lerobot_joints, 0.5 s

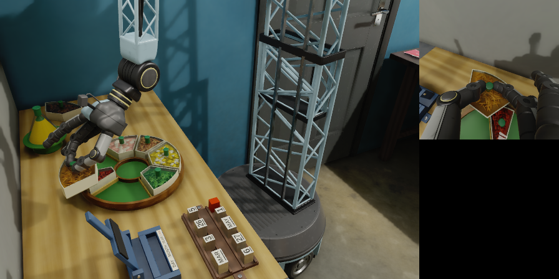R joints -13 77 -4 98 0 -46 95, 841 135 972, 77 13 -63, 16 -99 -1, 11, tips 0 -17 175, 30 96 176, 0 16 178, -30 99 174. Torso joints 891. Camera 983 914 1525, -48 -68 -56, -82 58 0
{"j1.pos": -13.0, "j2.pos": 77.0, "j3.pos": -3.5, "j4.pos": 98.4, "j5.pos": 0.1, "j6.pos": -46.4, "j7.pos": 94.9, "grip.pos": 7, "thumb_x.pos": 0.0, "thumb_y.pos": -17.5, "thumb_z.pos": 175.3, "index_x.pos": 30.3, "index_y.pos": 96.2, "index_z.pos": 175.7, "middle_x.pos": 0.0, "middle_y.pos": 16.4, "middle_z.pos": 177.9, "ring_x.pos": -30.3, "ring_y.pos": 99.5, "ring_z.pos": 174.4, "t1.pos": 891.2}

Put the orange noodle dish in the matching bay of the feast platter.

{"j1.pos": -13.1, "j2.pos": 75.6, "j3.pos": -4.2, "j4.pos": 109.0, "j5.pos": 18.8, "j6.pos": -53.6, "j7.pos": 97.2, "grip.pos": 0, "thumb_x.pos": 0.0, "thumb_y.pos": 2.3, "thumb_z.pos": 166.3, "index_x.pos": 30.3, "index_y.pos": 94.7, "index_z.pos": 176.3, "middle_x.pos": 0.0, "middle_y.pos": -16.5, "middle_z.pos": 160.9, "ring_x.pos": -30.3, "ring_y.pos": 95.1, "ring_z.pos": 176.6, "t1.pos": 889.5}
